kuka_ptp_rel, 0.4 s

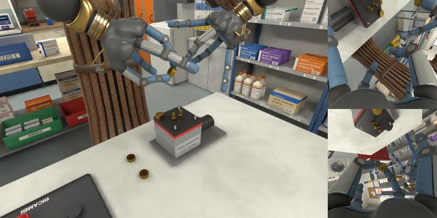R joints -86 45 93 104 7 -107 -118, 553 204 288, 1 78 -62, -41 57 71, 20, tips 0 -20 178, 116 0 177, 0 20 178, -115 0 177. L joints -76 -45 79 111 93 -98 147, 416 319 265, -16 -73 -67, 72 -55 43, 49, tips 0 38 179, 146 0 158, 0 -31 179, -145 0 159. Torso joints 600. Camera 1040 97 472, -84 15 -52, 21 98 -5

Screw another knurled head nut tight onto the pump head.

R: PTP_REL {A1 4.19, A2 -0.76, A3 8.08, A4 -1.07, A5 16.74, A6 -7.12, A7 -3.83}
R: GRIP(5.4)
L: PTP_REL {A1 -8.38, A2 5.82, A3 6.55, A4 -9.30, A5 9.78, A6 1.79, A7 4.62}
L: GRIP(40.7)
L: SET_thumb({thumb_x 0.0, thumb_y -1.2, thumb_z 0.3})
L: SET_index({index_x 1.2, index_y 0.0, index_z -0.2})
L: SET_middle({middle_x 0.0, middle_y 0.2, middle_z 0.1})
